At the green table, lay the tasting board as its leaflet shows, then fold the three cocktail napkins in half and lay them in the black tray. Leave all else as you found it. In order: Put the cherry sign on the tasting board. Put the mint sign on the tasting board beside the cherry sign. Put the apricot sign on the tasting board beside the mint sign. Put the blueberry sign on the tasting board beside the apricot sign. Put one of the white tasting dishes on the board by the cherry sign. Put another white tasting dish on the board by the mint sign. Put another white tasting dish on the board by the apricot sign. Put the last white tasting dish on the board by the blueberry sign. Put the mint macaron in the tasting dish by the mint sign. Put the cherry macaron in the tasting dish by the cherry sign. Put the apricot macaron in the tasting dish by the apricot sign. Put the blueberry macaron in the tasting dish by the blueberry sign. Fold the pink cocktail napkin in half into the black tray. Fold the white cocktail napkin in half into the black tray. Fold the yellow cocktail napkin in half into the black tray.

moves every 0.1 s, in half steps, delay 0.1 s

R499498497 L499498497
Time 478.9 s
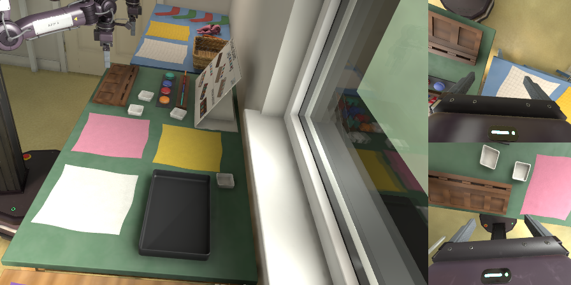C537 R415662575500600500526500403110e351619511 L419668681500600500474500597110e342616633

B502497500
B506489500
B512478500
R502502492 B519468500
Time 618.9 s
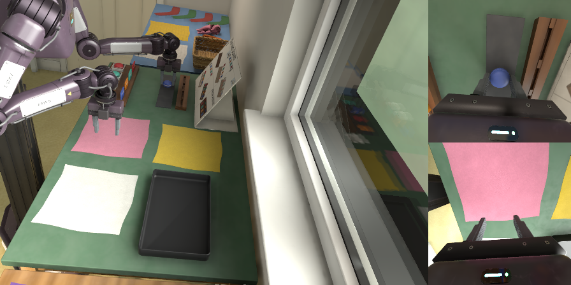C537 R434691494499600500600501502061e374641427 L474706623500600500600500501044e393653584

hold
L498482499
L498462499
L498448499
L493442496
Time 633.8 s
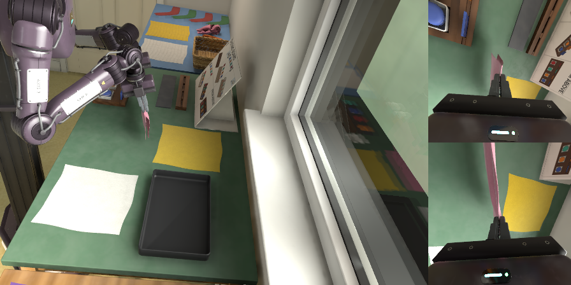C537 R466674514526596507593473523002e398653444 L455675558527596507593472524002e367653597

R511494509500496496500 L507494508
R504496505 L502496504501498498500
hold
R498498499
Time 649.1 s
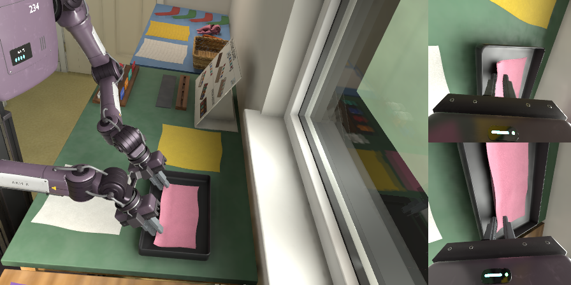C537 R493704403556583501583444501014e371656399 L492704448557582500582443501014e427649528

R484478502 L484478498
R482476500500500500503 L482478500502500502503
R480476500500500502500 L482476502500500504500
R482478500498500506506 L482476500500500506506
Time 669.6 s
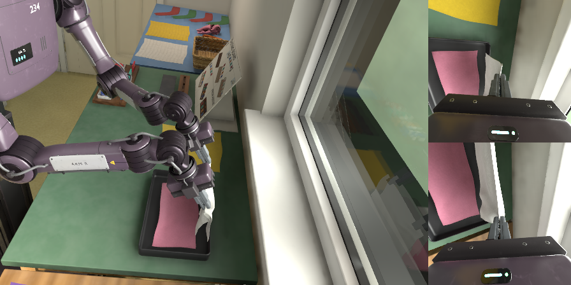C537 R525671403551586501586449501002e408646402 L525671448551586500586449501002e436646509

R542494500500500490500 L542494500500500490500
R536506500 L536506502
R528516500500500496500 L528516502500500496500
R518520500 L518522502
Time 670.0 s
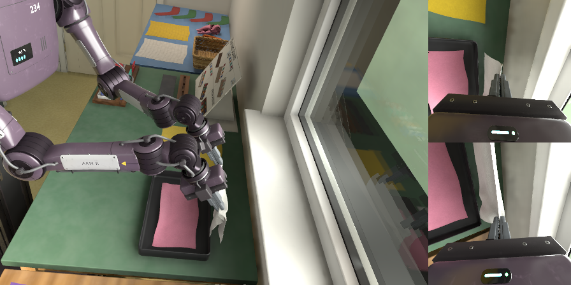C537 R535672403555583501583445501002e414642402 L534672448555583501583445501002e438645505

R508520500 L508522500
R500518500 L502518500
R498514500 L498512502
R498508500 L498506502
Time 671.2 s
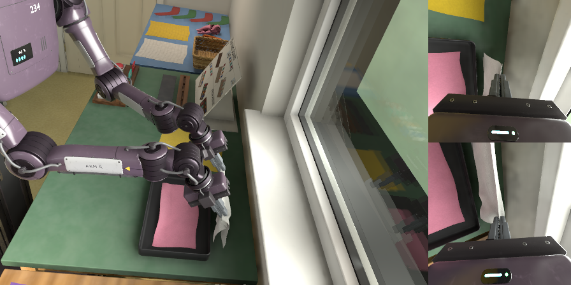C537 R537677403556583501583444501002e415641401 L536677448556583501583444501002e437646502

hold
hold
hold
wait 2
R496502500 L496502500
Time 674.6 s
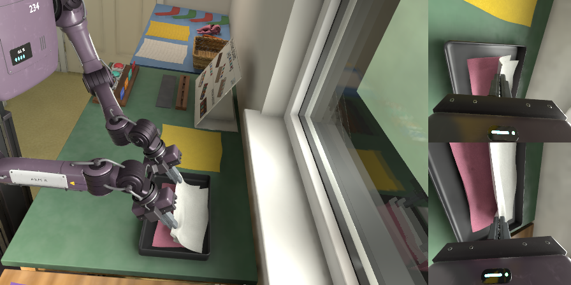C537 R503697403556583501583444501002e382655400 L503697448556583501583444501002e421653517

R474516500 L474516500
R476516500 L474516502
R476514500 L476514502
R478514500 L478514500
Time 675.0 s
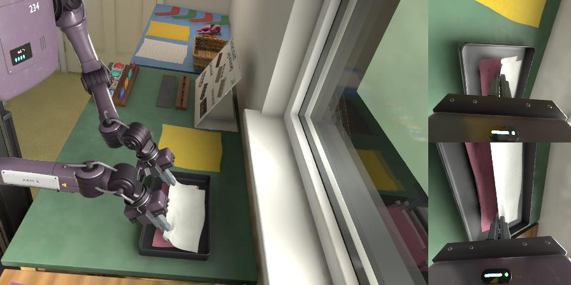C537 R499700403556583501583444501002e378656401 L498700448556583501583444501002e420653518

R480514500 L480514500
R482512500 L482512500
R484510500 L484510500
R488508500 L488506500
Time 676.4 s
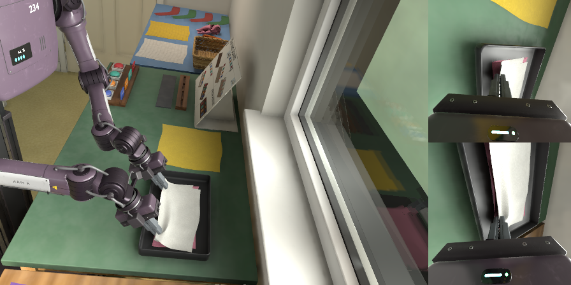C537 R494704403556583501583444501002e372656401 L493705448556583501583444501002e417654519

hold
hold
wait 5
R494496500 L496494500
R492492500 L492490500
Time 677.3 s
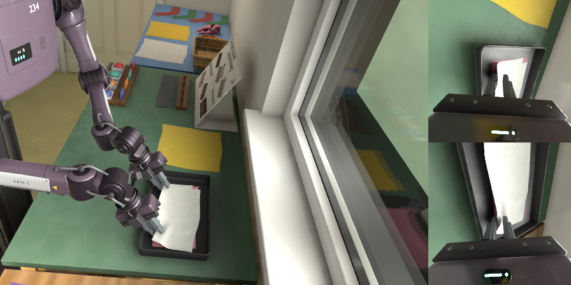C537 R494704403556583501583444501014e372656401 L493704448556583501583444501014e417654519

R490486500 L488486500
R488484500 L486484500
R486480500 L486482502
R482478500 L484478500
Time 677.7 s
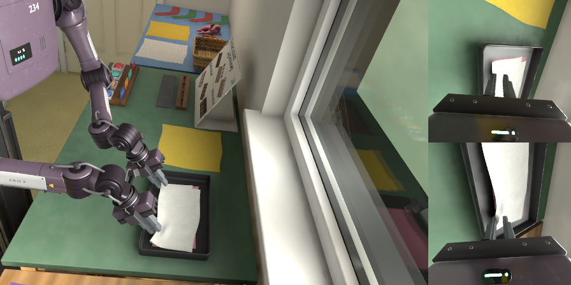C537 R491702403556583501583444501014e370656401 L491702448556583501583444501014e419653521

R482476502 L482476500
R482476502500500502505 L480476500500500502505
R480476500500500506500 L480476500500500506500
R480476500500500508508 L482474500500500508508
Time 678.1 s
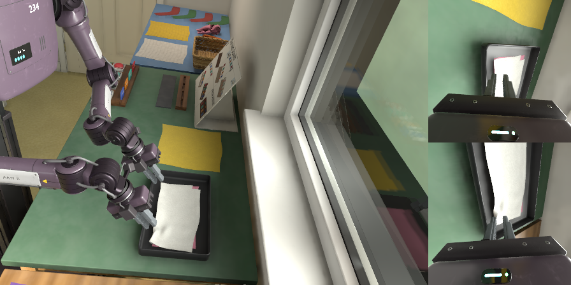C537 R487696403554584501584446501014e367656401 L486696448554584500584446501014e425651523

R482476502500500508500 L484476502500498508500
R484478500500500506510 L482478500500498506500
R486482500500500506500 L484482500500500506500
R488484500500500506500 L486484502500500506503
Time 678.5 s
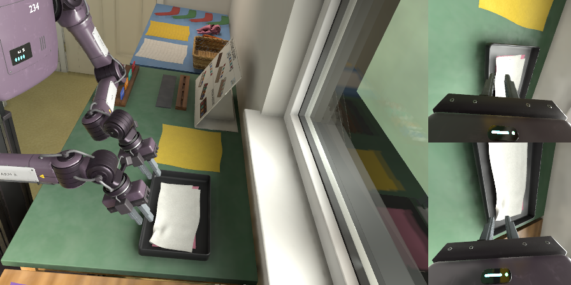C537 R484692403551586501586449501024e366656401 L484692448551586501586449502022e430648524

R490486500500500504500 L488486502500500504500
R492490500 L492490500500500504500
R494494502500500502500 L496494500500500502500
hold
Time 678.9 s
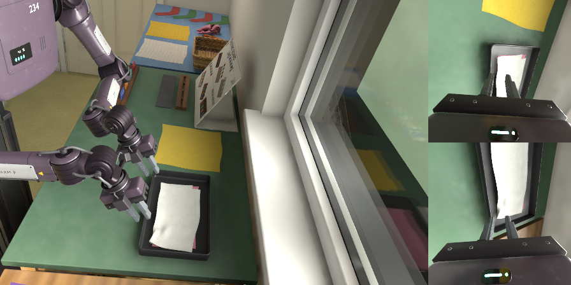C537 R482690403548588501588452501024e366656402 L482690448548588500588452501025e434647525

L498498500
hold
L500498500500500500503
L506500502498496506500
L514502506498490510506
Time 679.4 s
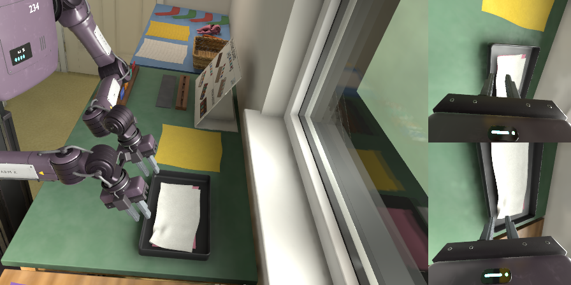C537 R482689403548588501588452501024e367656402 L482690448547588500588453502025e434647525

L522504508496486514500
L528506508496482518505
L530508510496480522500
L534508510494480522504
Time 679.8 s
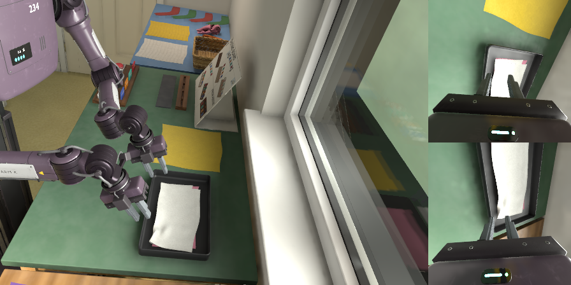C537 R482689403548588501588452501024e367656402 L489691450533594503593466516035e428650517

L534508512494480522500
L532506512494480524504
L532506510494478522500
L532506510494478522505
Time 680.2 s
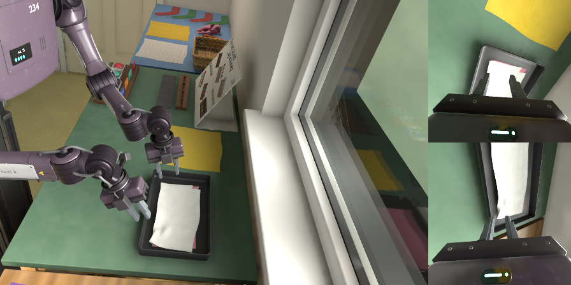C537 R482689403548588501588452501024e367656402 L496693452518598503594482530043e427651509

L528506508494480522500
L524510506494482522500
L522518508496486514500
L522528508498492508500
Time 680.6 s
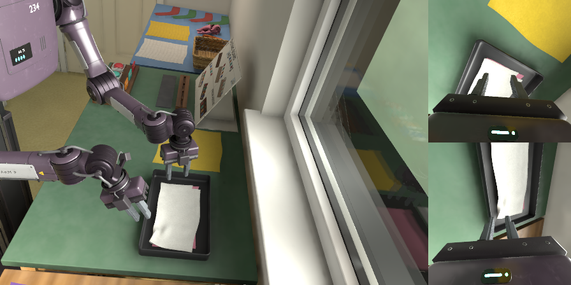C537 R482690403548588501588452501024e366656402 L503697453500600499589500545048e431647497

L518534506
L510534502
L504530502
L502522504
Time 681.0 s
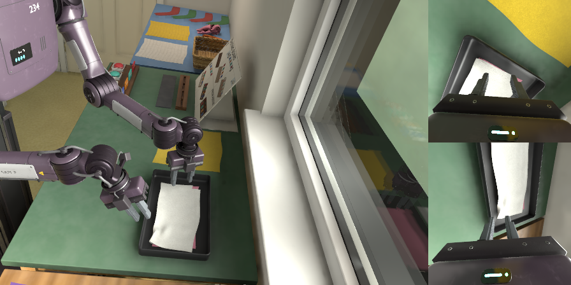C537 R482690403548588501588452501024e366656402 L506703454498600499589502546048e431646492

L500510502
hold
hold
L500498502
hold
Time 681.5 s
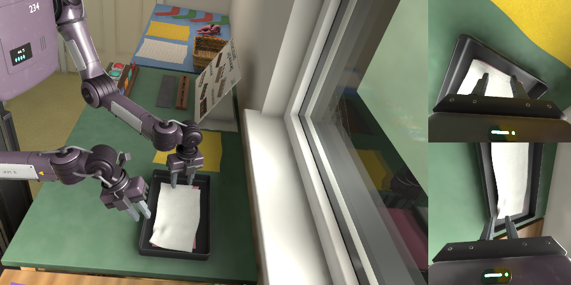C537 R482689403548588501588452501024e366656402 L506706454499600499589502546048e430646490

hold
Le498502504
Le494506510
hold
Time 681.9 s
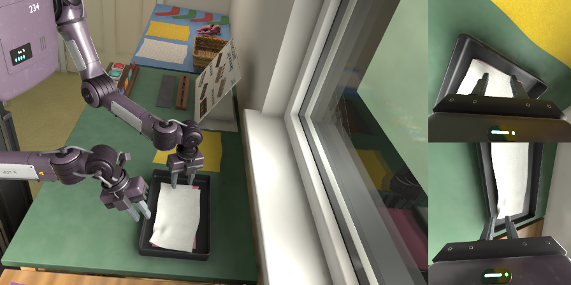C537 R482689403548588501588452501024e366656402 L506706454498600499589502546048e430647491

L498502500e494504506
L496508498
R498500500 L496508498
L498506498
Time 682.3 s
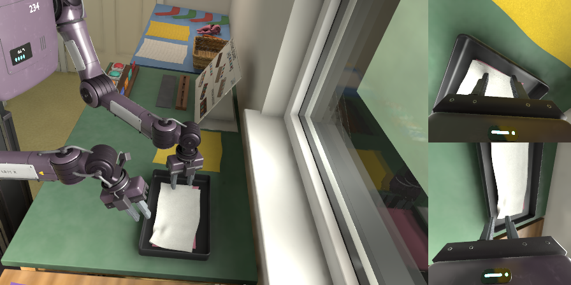C537 R482690403548588501588452501024e366656402 L506707454499600499589502546048e428648492

L498506500
L498504502
L498502502
hold
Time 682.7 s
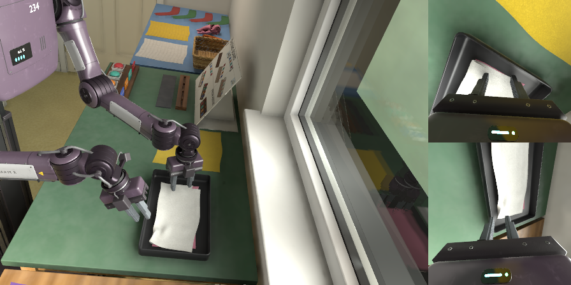C537 R482690403548588501588452501024e366656402 L506708454499600499589502546048e428648492

hold
L498502502500500500504
L498502502500502500508
L496502502500504500500
L494502502500508500506
L492502502500510500500
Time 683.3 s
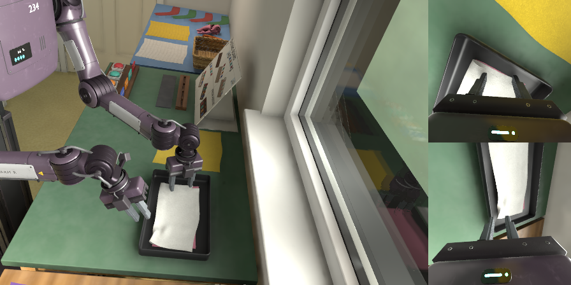C537 R482690403548588501588452501024e366656402 L506708453499600499590501543061e428648492

L492502502500508500504
L492502502500508500500
L492502502500508500504
L492502502500508502500
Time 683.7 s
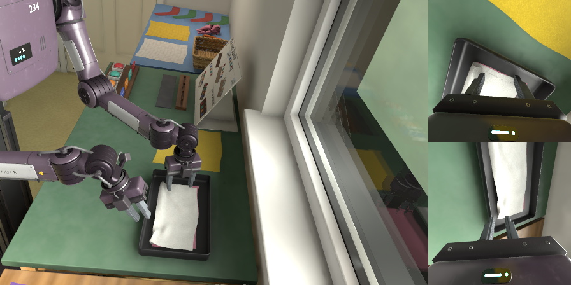C537 R482690403548588501588452501024e366656402 L505708454499600499593501537068e426649493

L492502502500508502504
L492502502500506500500
L492502502500506500500
L490502502500506502500
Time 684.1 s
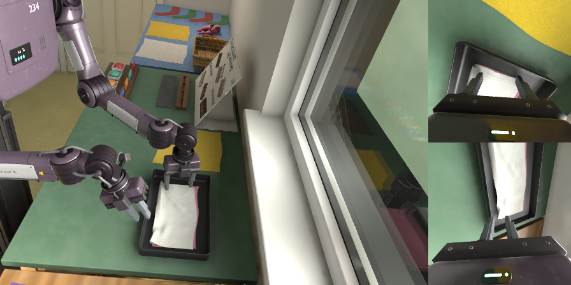C537 R482690403548588501588452501024e366656402 L504708454499600499594501533073e426649494

L490502502500506502500
hold
hold
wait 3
R502498502500504504504 L496488500
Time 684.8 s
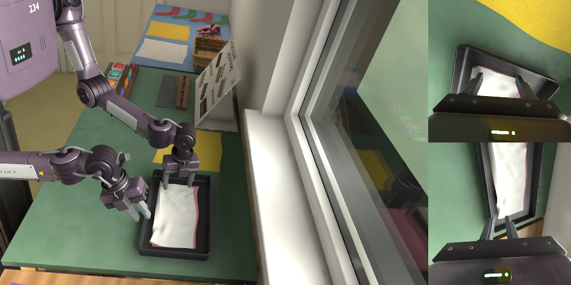C537 R482690403548588501588452501024e366656402 L503708454499600499595501530073e425650494

R504498504500506508509 L496474500
R506498506500508510500 L498460500
R508498508502512512514 L500454500500502500500
R508498508502514514500 L502458498500510498500
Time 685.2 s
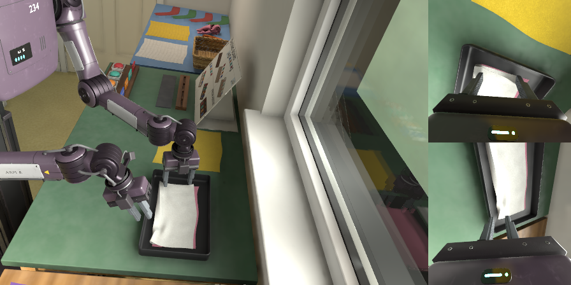C537 R483690403543590499590457497024e370656400 L502704454498600500595502530073e426650496

R508498508502514516509 L502464498500520496496
R508498508502514516500 L502472496500528496500
R508496508504514514505 L504480496500532494493
R508496508504514514500 L504482496500534494500
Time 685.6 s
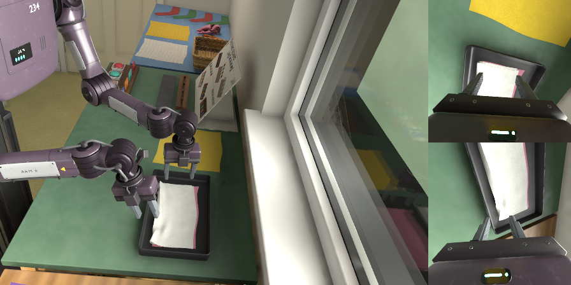C537 R486689405532595497594467487043e379656399 L503696453501600500599499516072e427650498

R510496510502514516506 L502482496500534494500
R510498510502514516500 L504482496498534494500
R508498508502514516504 L504484496498534494495
R506498508502512514500 L502484494500532494500
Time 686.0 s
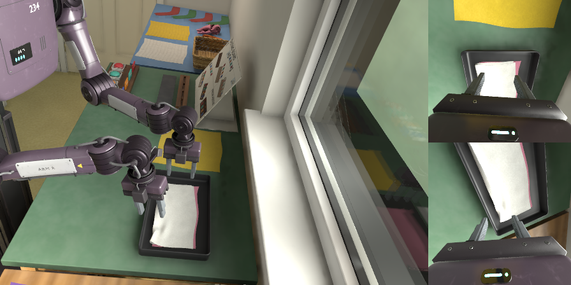C537 R488689407519598496595480474058e390653400 L505692452506600498599494487061e426650499

R506496508502512512500 L502484494500528494500
R504496506502510510500 L502488496500522496500
R504498504502506506500 L502492498500516496500
L500494498
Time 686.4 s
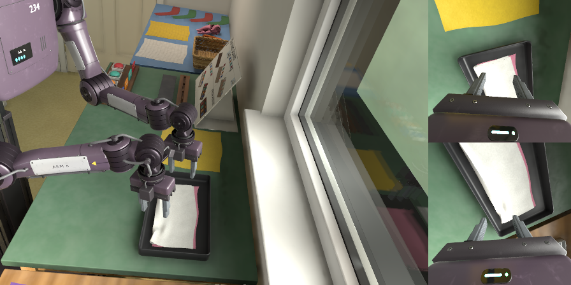C537 R490689408511599496594488467058e395652401 L505689451508600497595491469061e425650499

R498498500500500502503 L498496500500502500500
hold
hold
hold
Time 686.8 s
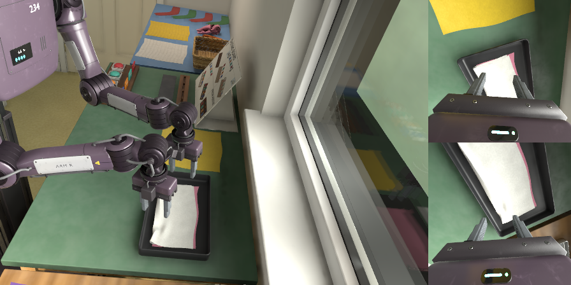C537 R490689408509600497594490466058e397651401 L506689451509600497593490466061e425650499

hold
hold
hold
B500504504
B499514517
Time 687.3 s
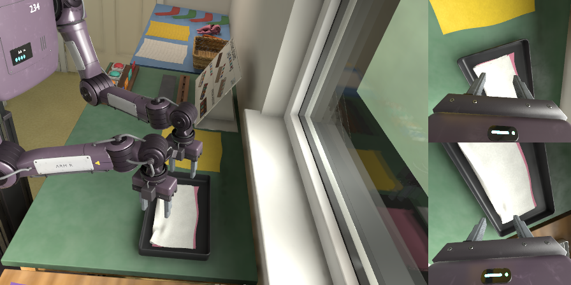C537 R490689409509600497594490467061e397652402 L506689451509600497594490466061e425650500

B497528534
B496541550
B495550560
B494554564
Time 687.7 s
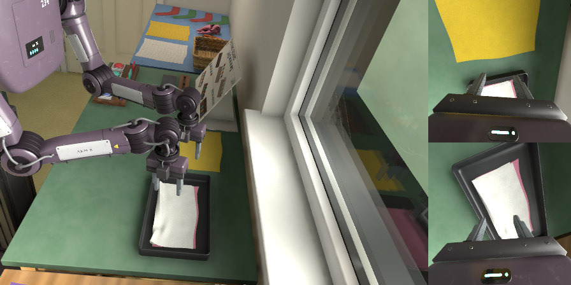C537 R498689436509600498597490477061e404651415 L508689480509600498597490477061e423650515

B494551562
B495544554
B496533541
B498520524
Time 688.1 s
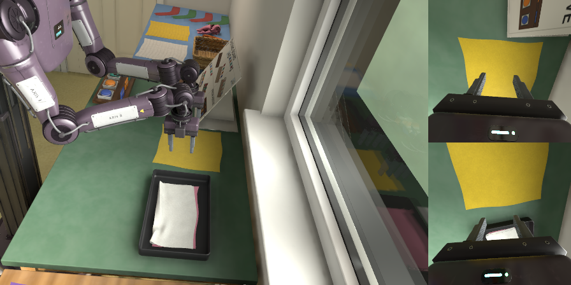C537 R502689483510600499599490495061e414652445 L505689527510600499599490495061e415651547

hold
hold
hold
hold
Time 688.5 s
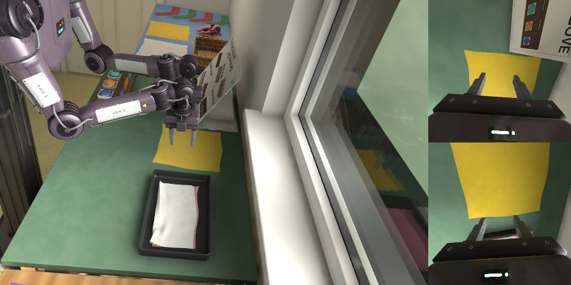C537 R503689487509600500600491497061e416652451 L504689532510600500599490497061e412650553

hold
hold
hold
hold
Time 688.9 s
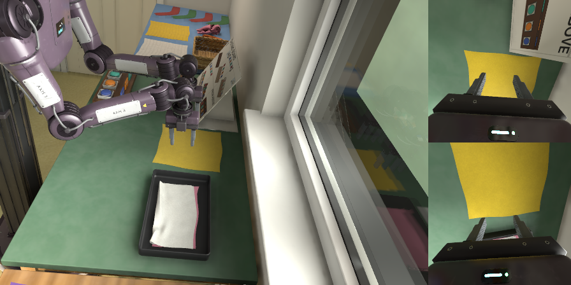C537 R502689488510600499600490498061e416652452 L504689533510600500599490497061e412650554

hold
R500504500 L500504500
R504510501501502503500 L504510501499500502500
R508516502501502504500 L508516502501500504500
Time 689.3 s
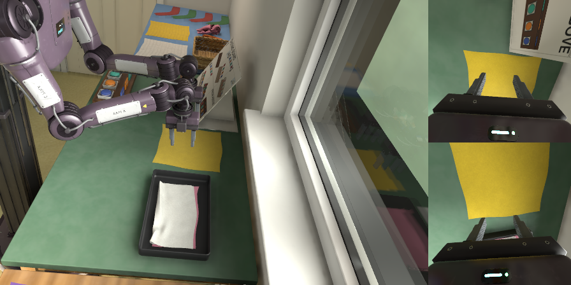C537 R503690488509600500600491497061e416651452 L504690533509600500600491497061e412650554

R512520502501500504500 L512520502501500504500
R514526502501500504500 L512526502501500504500
R514528502501500504500 L512528502501500504500
R513530500501500504500 L514532502500500506500
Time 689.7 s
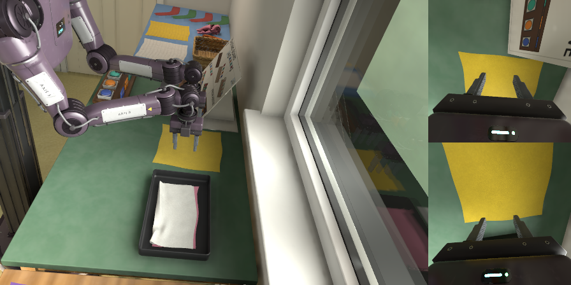C537 R506695489505600500600495497061e419650454 L507695533505600500600495497061e415649552

R510534501500500506500 L512534502500500506500
R510536503 L508534501
R506532500499500502500 L506532502499500502500
R503528499499500502500 L502528501499500502500
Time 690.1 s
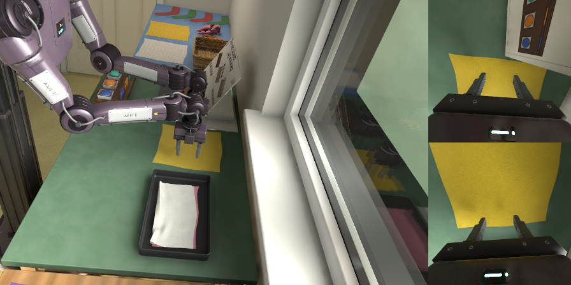C537 R509704489501600500600499497061e423648457 L510704534501600500600499497061e420646549

R500524500 L498524499
R498518499502500501500 L498518499
R498514499 L498512499500500500500
R498510499500500500500 L498510499
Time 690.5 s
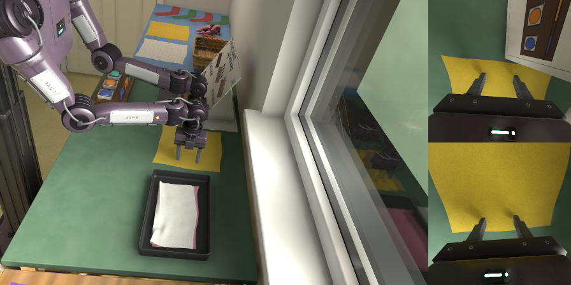C537 R509708489500600500600500497061e423647458 L510708534501600500600499497061e421646548

R498508499 L500508500
R498506499 L499506502
R498506499 L497506501
R498506499500500500497 L497504501500500500497
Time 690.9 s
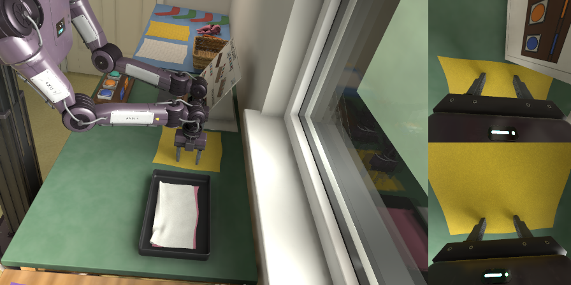C537 R509710489500600500600500497061e424647458 L511710534501600500600499497061e421645548

R498506499500500500496 L497504501500500500496
R498506499500500500509 L497504501500500500509
hold
hold
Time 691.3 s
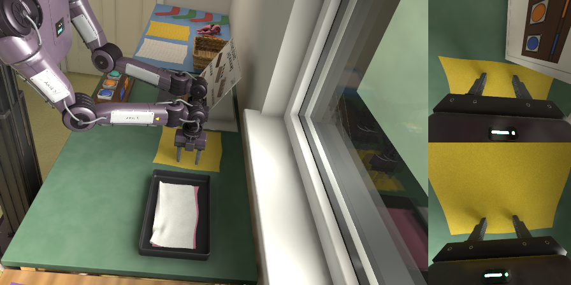C537 R509710489500600500600500497058e424647458 L510710534500600500600500497057e422645548

hold
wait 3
R496506501500500500493 L497504501500500500493
hold
hold
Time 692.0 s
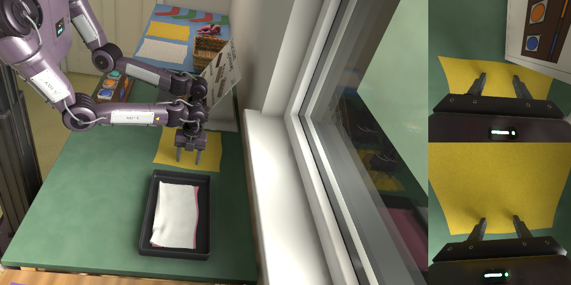C537 R509710489500600500600500497059e424647458 L511710534500600500600500497059e422645548

R496506499500500500504 L497504501500500500504
hold
R498506499
R498506499500500500495 L497504501500500500495
hold
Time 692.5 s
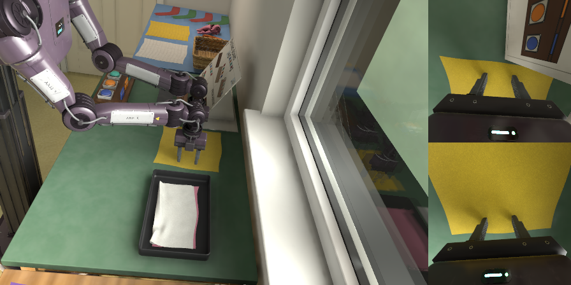C537 R509710489500600500600500497054e424647458 L511710534500600500600500497053e422645548

hold
hold
R498506499500500500494 L496504501500500500494
hold
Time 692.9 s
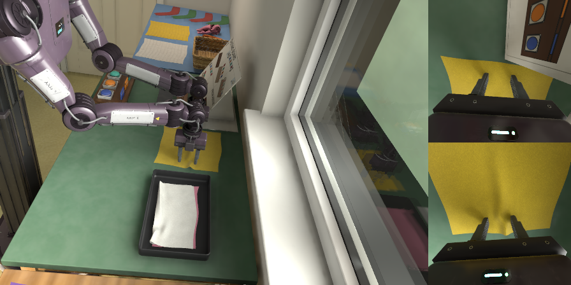C537 R509710489500600500600500497044e424647458 L511710534500600500600500497044e422645548

hold
R496506499500500500494 L497504501500500500495
hold
hold
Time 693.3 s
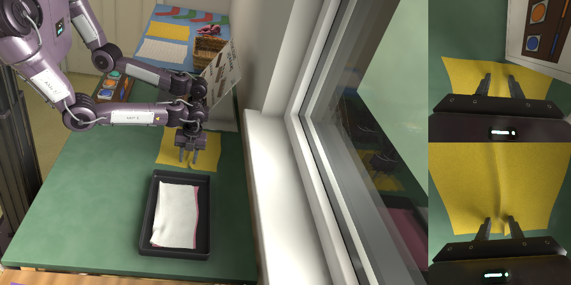C537 R509710489500600500600500497038e424647458 L510710534500600500600500497039e422645548

R498506499500500500495 L497504501500500500494
hold
R496506499500500500494 L497504501500500500495
hold
